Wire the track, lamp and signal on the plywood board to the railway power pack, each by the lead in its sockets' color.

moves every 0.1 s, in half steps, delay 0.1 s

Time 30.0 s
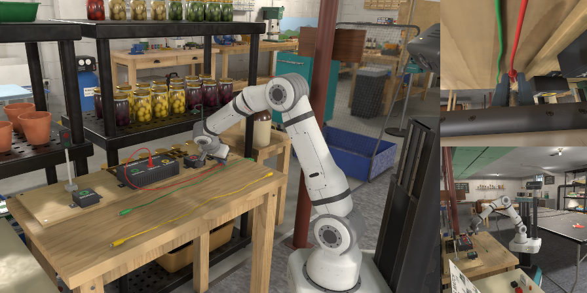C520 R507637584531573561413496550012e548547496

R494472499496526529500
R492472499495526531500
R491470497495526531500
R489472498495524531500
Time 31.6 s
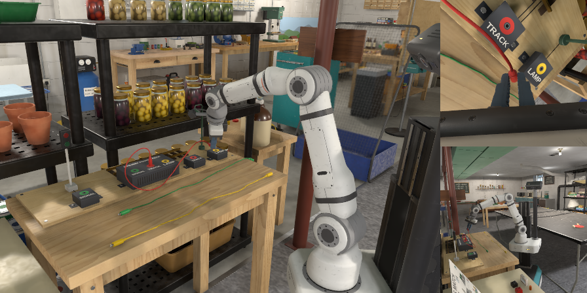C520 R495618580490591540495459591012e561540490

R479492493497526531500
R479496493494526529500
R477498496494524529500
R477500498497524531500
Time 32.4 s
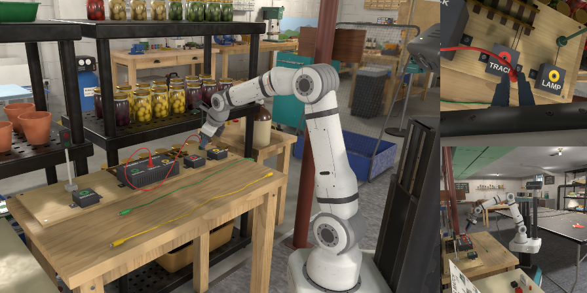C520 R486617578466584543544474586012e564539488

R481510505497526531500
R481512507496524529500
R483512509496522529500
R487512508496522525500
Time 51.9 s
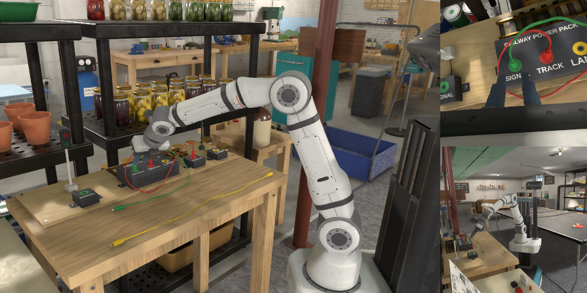C520 R436614528456578545583516554023e546542476

R510490476468524505500
R510490474468524505500
R508494474468524505500
R506496475468524505500
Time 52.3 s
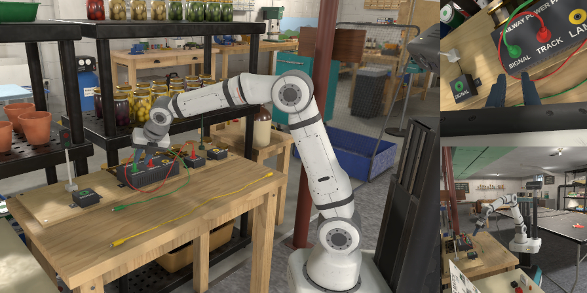C520 R438613523460585533590529533023e547542476

R504498473470524505500
R504500473470526503500
R502502471468526503500
R502504473468524505500
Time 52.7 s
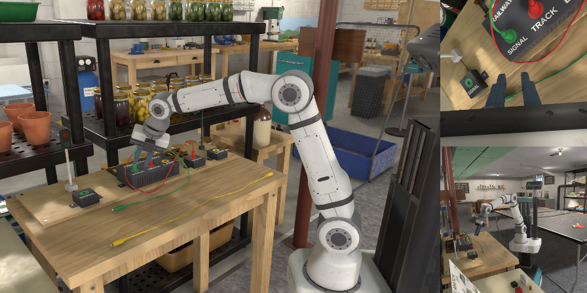C520 R439612518462590523593536512023e547542476

R502506473468524505500
R500506476468524505500
R498510476468524505500
R499512478468524505500
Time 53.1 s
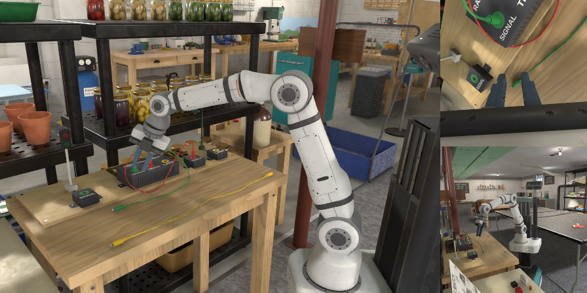C520 R439614513461592508591539488023e547542477

R499514478468526505500
R497514480470526505500
R495516481470524505500
R495516483468524505500
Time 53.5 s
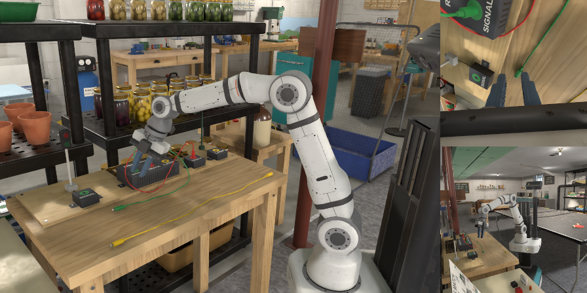C520 R438617508458591495585537463023e546543478

R496518485468524505500
R494518485469526507500
R494518485469526507500
R494520487468524505500
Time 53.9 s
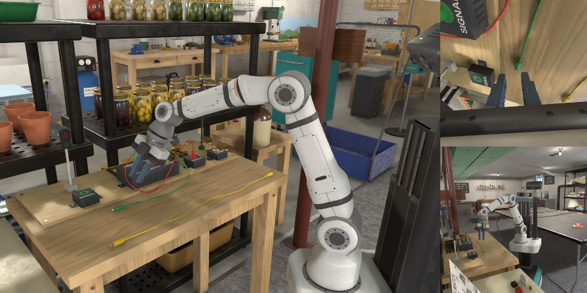C520 R437621505453586483575529441023e546543480

R494520489470524505500
R494522489470524505500
R494520489470524505500
R493520491470524505500
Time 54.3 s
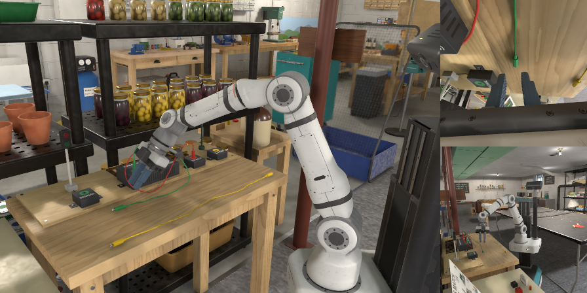C520 R435625502445579473561515422023e545544482

R495518493472522504500
R495516495478518503500
R497512494482514503500
R497508494486510502500
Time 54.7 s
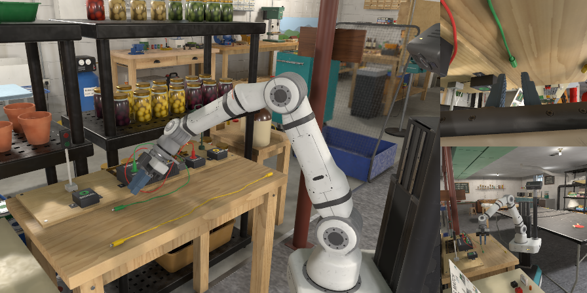C520 R434629500439572468549502413023e544545484

R500506498492506501500
hold
hold
hold
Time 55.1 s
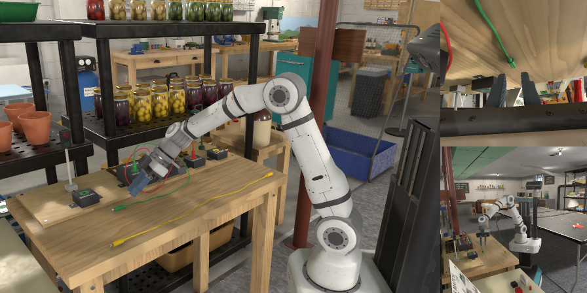C520 R434630500438571467547499412023e544545484

R485512494500498502500
R472524488500496502500
R465534485500496500500
R470532487500496500500
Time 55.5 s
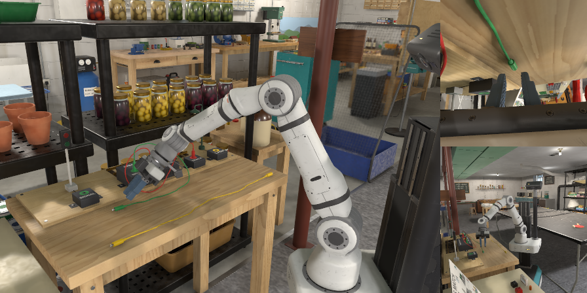C520 R430633499438570466548500412023e541547485

R476530490
R482528491500498500500
R489520494
R493514495
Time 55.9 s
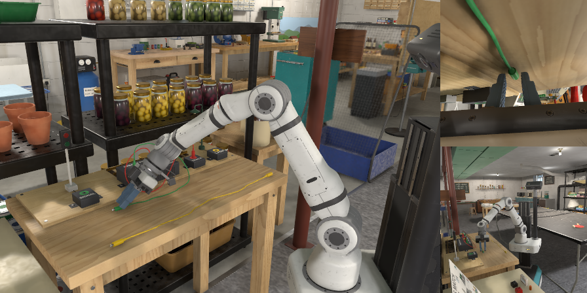C520 R425640496439571464550500413023e534551486

R496506499
hold
R500500500
hold
R500500500500500500478
hold
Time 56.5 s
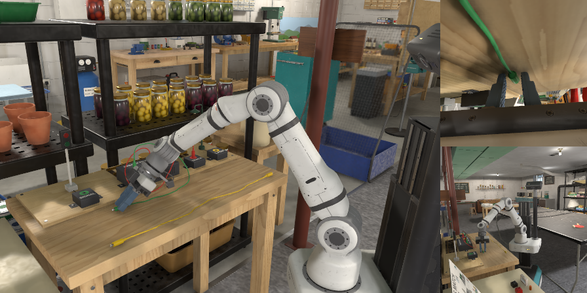C520 R425641496439570464550500413023e533551486

hold
hold
hold
hold
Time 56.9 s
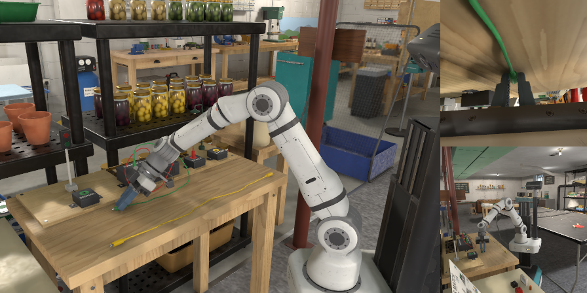C520 R425641496439570464550500413012e533551486

R502498500
R500486500504496499500
R500474500510492500500
R498468500518486499500
R498470500526480496500
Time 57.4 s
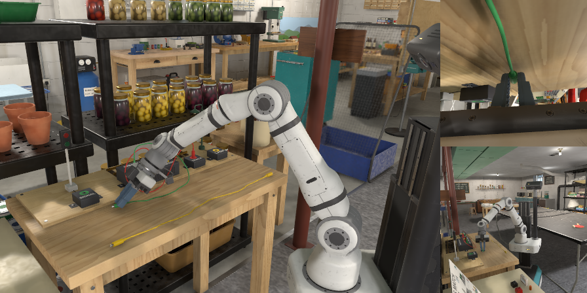C520 R425636496441573466555506416012e534550485

R496472501530476495500
R494474501530476495500
R494474501530476495500
R492474501530476495500
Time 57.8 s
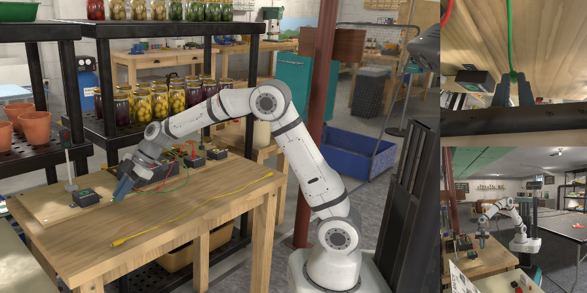C520 R424632496448581472567518428012e535550483

R490474502530476495500
R490476500530476495500
R488476500530476495500
R486476500530474497500
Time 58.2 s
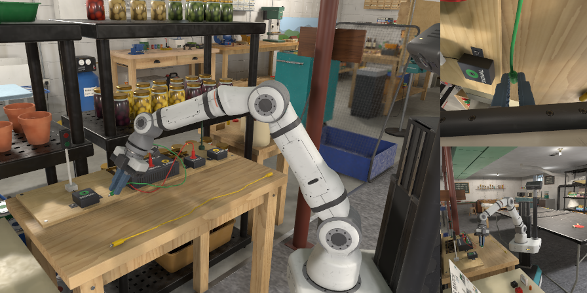C520 R422626497455588483580531448012e533550480

R484478501532474497500
R484480501532476495500
R482480499530476495500
R480480501530476495500
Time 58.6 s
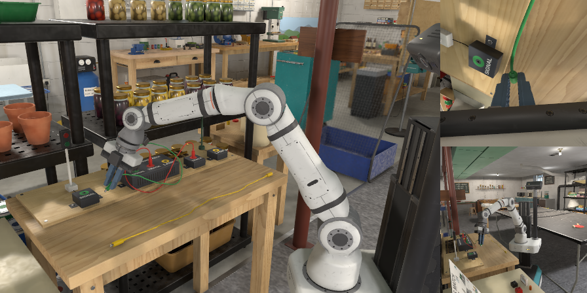C520 R418621497460592496588537471012e530552477

R480484499530476497500
R478484499530476497500
R478486499530476495500
R476490502532476495500
